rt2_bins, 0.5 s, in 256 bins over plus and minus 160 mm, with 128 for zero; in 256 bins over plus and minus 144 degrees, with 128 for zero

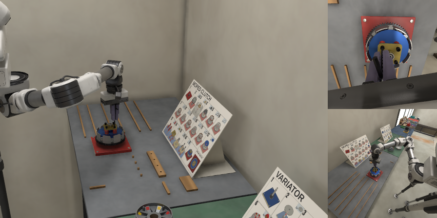R 643 8 149, -1 -1 -100, -97 -23 1, 5. Base. Camera 347 -1602 903, 28 87 -40, 95 -30 3

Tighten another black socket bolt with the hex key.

0 127 130 133 128 127 177 255 128 128 128
